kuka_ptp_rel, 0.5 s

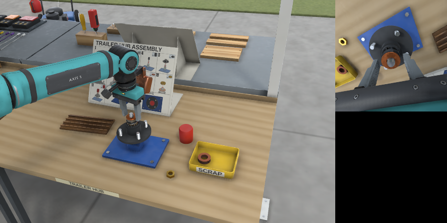R joints 21 -1 100 0 81 -10, 605 -212 169, 0 0 -100, 19 98 0, 53. Base. Camera -200 -740 863, 73 35 -59, 39 -92 -6

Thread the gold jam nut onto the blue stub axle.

PTP_REL {A1 0.44, A2 -0.12, A3 -2.09, A4 0.03, A5 2.27, A6 -1.94}
